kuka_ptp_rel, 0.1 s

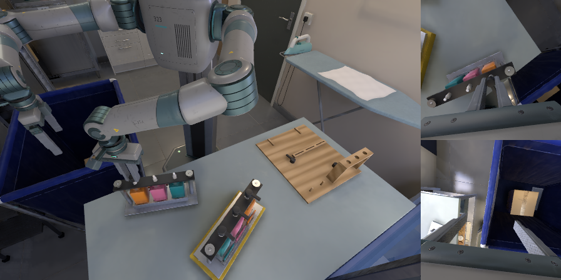R joints 85 57 -93 109 -95 84 -83, 565 -341 229, 0 0 -100, -70 -71 0, 128. L joints 92 15 -108 92 91 -72 89, 607 15 196, 1 0 -100, 22 -98 1, 22. Torso joints 861. Base. Camera 865 381 789, -64 -20 -74, -30 95 1

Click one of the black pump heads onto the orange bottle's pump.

L: GRIP(12.4)
